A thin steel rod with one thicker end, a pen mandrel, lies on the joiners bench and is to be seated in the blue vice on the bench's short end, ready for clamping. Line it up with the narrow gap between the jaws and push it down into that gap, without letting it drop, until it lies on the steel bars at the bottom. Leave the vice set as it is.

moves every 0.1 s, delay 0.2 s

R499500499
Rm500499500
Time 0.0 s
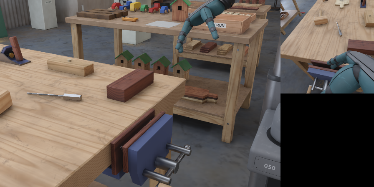C523 R533542425486567427425541552081t513490603i518589604m503590605e637515435

Ri498500500m500484499
Ri496500500m500463488
Ri496500500m501452468
Ri497500500m502462463
Rm502482471
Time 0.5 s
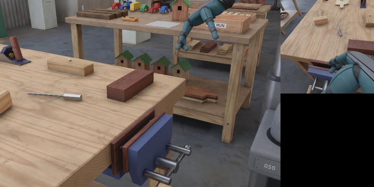C523 R533542425485567427425541552075t513490603i515589604m503564600e637515435

hold
Rm500498494
Rm500500496
R495500502501501500500t500506501i499495501
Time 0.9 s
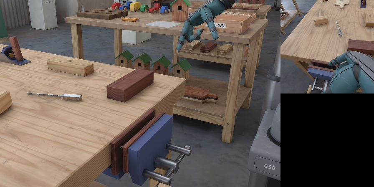C523 R533542425485567427425541552061t513490603i513589604m505537566e637515435

R488499506501503500500t500511501i499489501
R477499512503506499500t500512501i500488501
R465499518505510499500t500513500i500488500
R454502525508515499500t500506501i500494501m500500499
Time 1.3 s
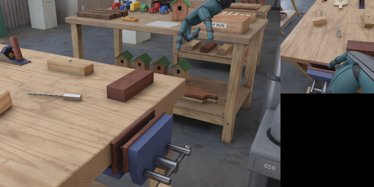C523 R531542427484568428426540554050t513497604i512581605m505537563e636515435

R446506530510521499500t501522499i501479499m500500497
R441511533512526499500t500503500i500498500m500499500
R440515534513530499500t501515498i501487498m500500499
R441520533514532499500t499495500i499506500m500500501
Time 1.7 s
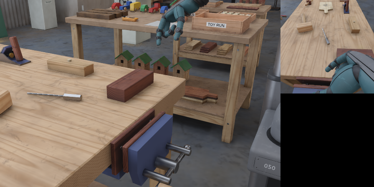C523 R514543436472575440440535572027t513512605i513565606m505537561e623511434

R442525531515532499500t500494500i500506500
R443531529516532499500m500500501
R444537527515531499500
R447543524515530499500t500498500
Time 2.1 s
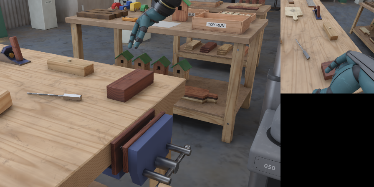C523 R492551450457584467473522594029t513511605i513568605m505537562e603510435

R450548521513527499500
R455549517511522500500
R462548513508515500500
R472540508505509500500
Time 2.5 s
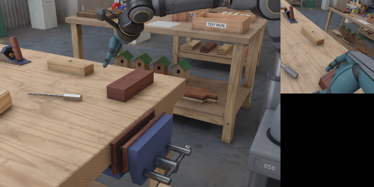C523 R473567460453588498508506599034t513508605i513571605m505537562e577519435

R481530505
R489518502
hold
hold
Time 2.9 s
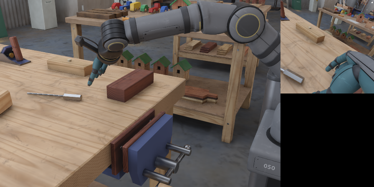C523 R463581463454588508519501598034t513508605i513571605m505537562e561532433

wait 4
R500499499
hold
hold
hold
R496503502t500503500i500497500
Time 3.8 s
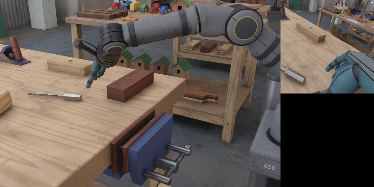C523 R463582463453588509519500598034t513508605i513571605m505536562e560533433

R491508505t500505500i500495500
R485515509
R481520510501499500500t500501500i500499500
R479524510t500511499i500489499m500500499
R481524508t500501500i500499500m500500501
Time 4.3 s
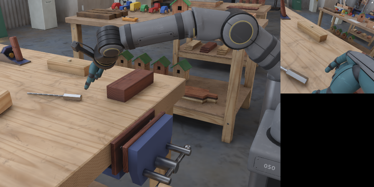C523 R460584465453588509519500598028t513511605i513567605m505536562e557537434

R485522505500500501500t500509499i500490499m500500499
R488517503t500497500i500504500m500500501
R491514501
R493512501
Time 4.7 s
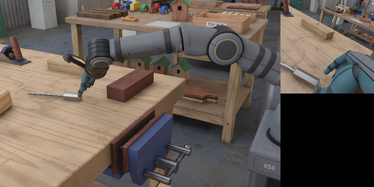C523 R453593468453588509518500598021t513516604i513562605m505536562e551548435

hold
R498503500
hold
hold
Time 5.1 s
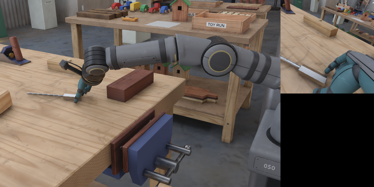C523 R450598469453588509518500598024t513514604i513565605m505536563e548554436

hold
Rt500503500i500498500
Rt500506500i500495500
hold
Rt500505500i500496500
Rt500504500i500496500
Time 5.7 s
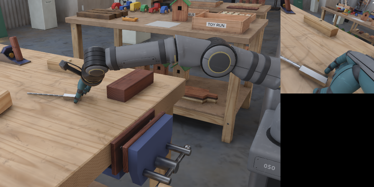C523 R450598469453588509518500598022t513516604i513564605m505536563e548555436

Rt500504500i500496500
Rt500504500i500496500
Rt500504500i500496500
Rt500504500i500496500
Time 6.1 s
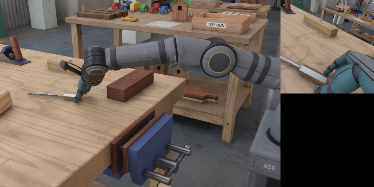C523 R450598469453588509518500598014t513521604i513558605m505536563e548554436

Rt500504500i500496500
Rt500504500i500496500
Rt500501500i500499500
Rt500505498i501495498m500500498
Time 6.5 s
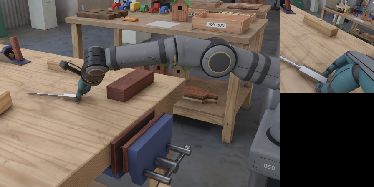C523 R450598469453588509518500598007t513526605i513554605m505536563e548554436

Rt500509497i501491497m500500497
R501499499t500510497i501490497
R501492499t500510497m500500497
R503484499t501510497m500500497
R508473498500500501500
R515464496500500502500m500500497
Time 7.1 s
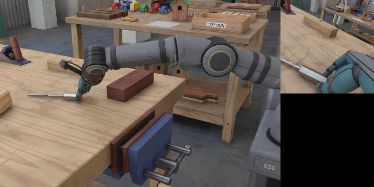C523 R450596469453588509518500598006t513527604i513553605m505537559e549554436

R524455494501500505500e529446498
R530450493502500509500e539440497
R534447492503500513500m500500498
R532448492503500515500
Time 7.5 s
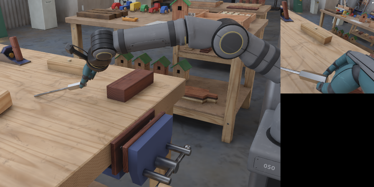C523 R456583467449586509518500598006t513527604i513553605m506537556e554542435

R521451495502500515500
R508456498502500514500m500501498
R496467500502500511500
R491478501502500507500
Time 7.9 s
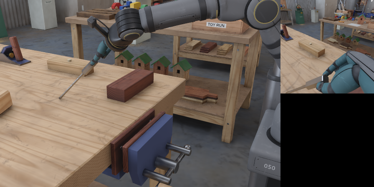C523 R465565465434574512518500598006t513527604i513553605m506537555e570523433

R492489501
R496495500
hold
hold
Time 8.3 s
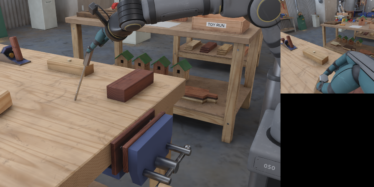C523 R463557466428569513518500598006t513527604i513553605m506538553e572522432

hold
R501491499498500500500t502513496i502487496
R502483499494499500500
R505472499488499500500t502514495i503486495
R510467499482499500500i502486495
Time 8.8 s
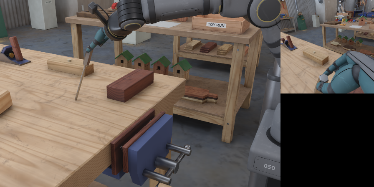C523 R463556466428569513518500598006t513527604i513553605m506538553e572522432

R517469498475499500500
R524475496469498501500
R529485494466498501500
R532494492465498502500
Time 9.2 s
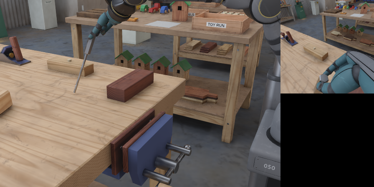C523 R466546465428570498517520597006t513527604i513553605m506538553e575520436

R534503491465499502500
R536509491466499502500
R536514491466499503500
R536517491467499503500
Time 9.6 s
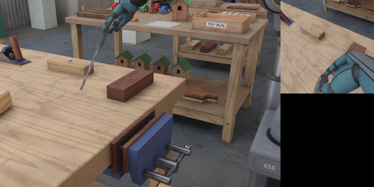C523 R477543461427560468514559580006t513527604i513553605m506538553e585515440

R535521491467499504500
R535524491468500505500
R535530491468500505500
R536535490468500506500
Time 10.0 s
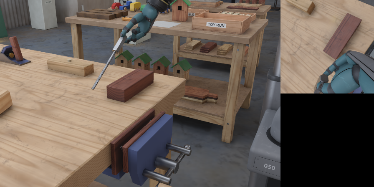C523 R490547457425538446509587549006t513527604i513553605m506538553e597511440

R536544489468500507500
R535551489471502507500
R529555491480503505500
R522555493490503502500
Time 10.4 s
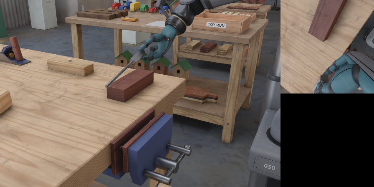C523 R502559453423508436501599511006t513527604i513553605m506538553e605510438

R513550495
R507544497500501500500
R502535498
R501527499
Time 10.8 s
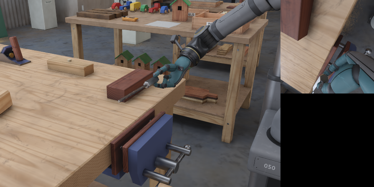C523 R511578451421493439497600493006t513527604i513553605m506538553e603510440

R500516499
hold
hold
hold
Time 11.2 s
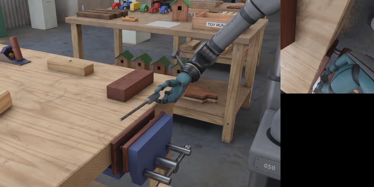C523 R512589451421493439496600493006t513527604i513553605m506538553e597512444

hold
hold
hold
hold
hold
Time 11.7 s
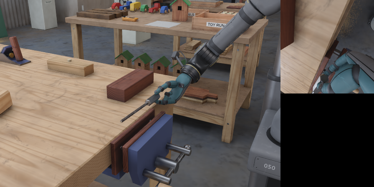C523 R512589451421493439497600494006t513527604i513553605m506538553e597512444

R499504499499500500500
R499509499498500501500e494503509
R500513499496499502500
R500514500496499503500
R500514499496498503500
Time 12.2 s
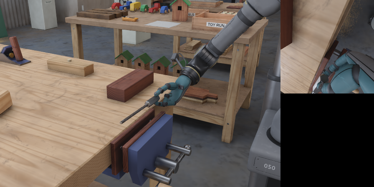C523 R512591451421492439496600492006t513527604i513553605m506538553e596512445

R500513498496499502500
R500513499
R500512499
R500511499
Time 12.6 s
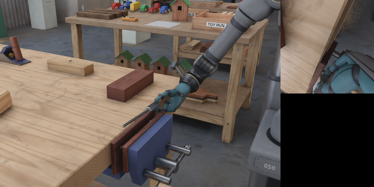C523 R512596450422487438493599487006t513527604i513553605m506538553e591514450

R500510499
R500510499t503514496
R500511499501500500500
R500512499502500499500
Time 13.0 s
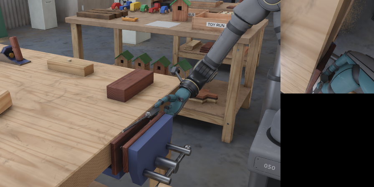C523 R512600450422486439493599487006t513527604i513553605m506538553e588516452

R500514499503500498500
R499516500505500497500
R499518500507500496500
R499519499508500496500
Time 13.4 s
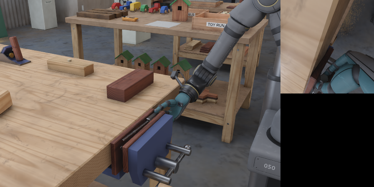C523 R512605450422489438495599489006t513527604i513553605m506538553e586518454

R500520498507500496500
R499520497506500497500
R498519497504500498500
R498516497
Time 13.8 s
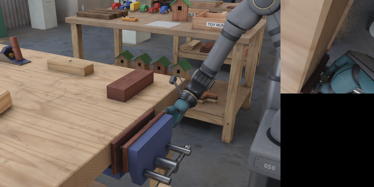C523 R512612450422498438499600498006t513527604i513553605m506538553e584519455

R499512498501500499500
hold
hold
R500500499
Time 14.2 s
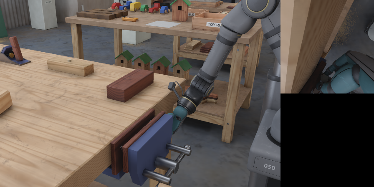C523 R512618450422501437501600501006t513527604i513552605m506538553e580521456

hold
hold
Rt501508498i501493498
R499500499t499500500i500499500
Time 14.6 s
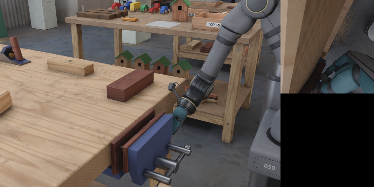C523 R512618450422502437501600501006t514527604i513552605m506538553e580522456

Rt500499500i500501500
Rt500499500i500502500
Rt500498500i500502500
Rt500498500i500503500
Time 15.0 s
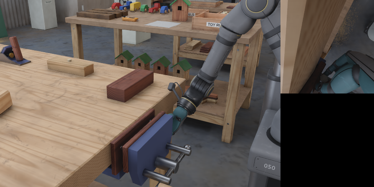C523 R512618450422502437501600501009t513525605i513554605m506538553e580522456

Rt500490499i500509500m500499503
Rt499482499i500514500m500499506
R500500499t499475498i500518500m500498506
Rt499477498i500512500m500500505
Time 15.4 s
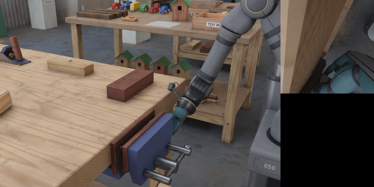C523 R511618450422502437501600501016t514520605i513559605m506537554e580522456

Rt499483497m500500504
hold
Rt499496499
Rt499501500m500500501
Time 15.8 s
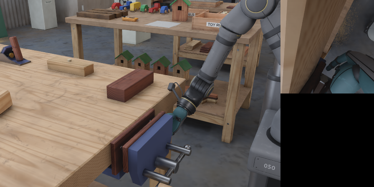C523 R511619449422502437501600501047t514496603i513574605m506536561e580522457

R502499502t498504501
R505499507t499505501
R509495514t497506501
R513487521t498506501
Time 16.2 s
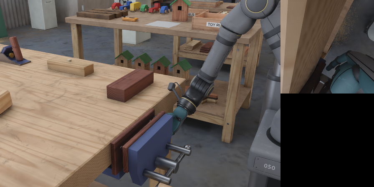C523 R512618450422502437501600501046t514496603i513574605m506536562e580522457

R513473520t499505501
R510457513
R506446504t501502501
R504441497
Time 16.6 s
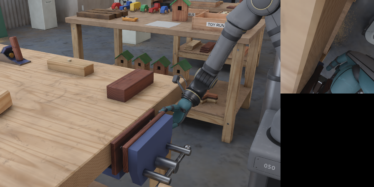C523 R516612457422502438501600501040t512503604i513574605m506536562e584520456

R503443496
R503448495
R502458496
R501470497
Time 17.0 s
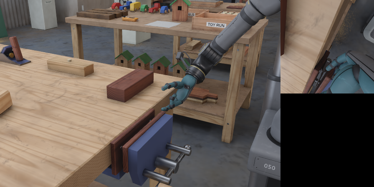C523 R518592457422502438501600501039t513504605i513574605m506536562e597512445

R500482499
R500491499
hold
hold
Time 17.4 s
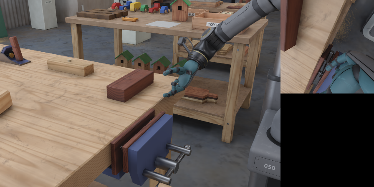C523 R519581456422502438501600501039t513504605i513574605m506536562e605510439

hold
hold
hold
hold
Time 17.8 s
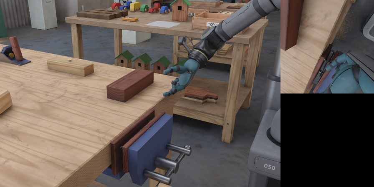C523 R519581456422502438501600501039t513504605i513574605m506536562e605510439

hold
hold
hold
hold
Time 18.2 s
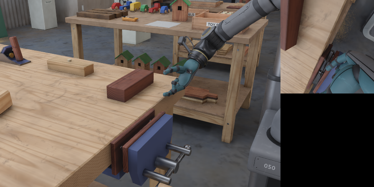C523 R519581456422502438501600501039t513504605i513574605m506536562e605510439

done
